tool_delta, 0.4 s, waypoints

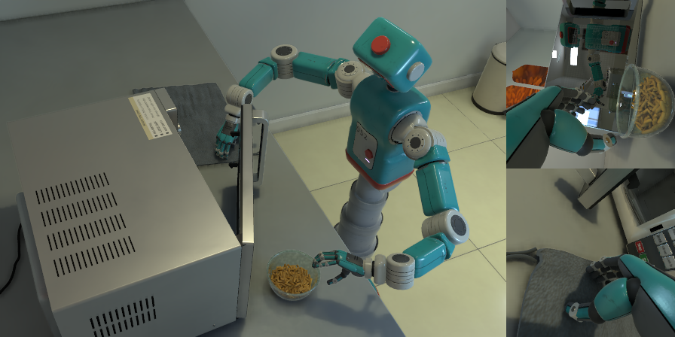R -3 1067 1133, 0 100 0, -40 0 -92, 42, tips 9 4 82, 14 56 83, 3 56 82, -8 58 80, -19 59 72. L 216 975 664, -72 68 -14, 63 56 -53, 42, tips 10 -5 82, 14 -57 83, 3 -57 83, -8 -57 80, -19 -59 72. Camera 1079, 4 71 71, 100 -6 0

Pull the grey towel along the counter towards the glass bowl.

R577530494500500500499t501500500i501501499m500501501r500500500l500501500 L497522512506498509500t501500500i500500500m500500500r500500500l500499500
